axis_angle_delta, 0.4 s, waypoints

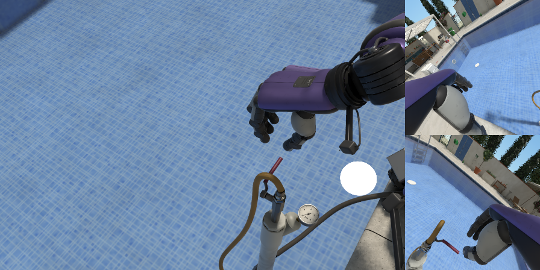R 786 -168 576, 9 -9 -99, 74 -66 13, 34, tips 27 47 218, 37 106 220, 7 110 220, -22 110 213, -48 109 191. L 872 272 602, 1 0 -100, -100 0 -1, 168, tips 26 19 216, 37 -182 218, 7 -183 219, -22 -184 213, -49 -181 180. Camera 959 373 1370, 0 -60 -80, -98 16 -13

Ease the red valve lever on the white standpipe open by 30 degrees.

right position: 0.1 2.4 -2.4; rotation: -0.01 -0.17 -0.98 4.1; gripper: 1.3; thumb: 0.0 1.2 -0.1; index: 0.0 -0.8 -0.1; middle: 0.0 -0.8 -0.1; ring: 0.0 -0.8 0.0; little: 0.0 -0.5 0.0
left position: 0.0 0.0 0.1; rotation: -0.13 0.99 -0.04 0.2
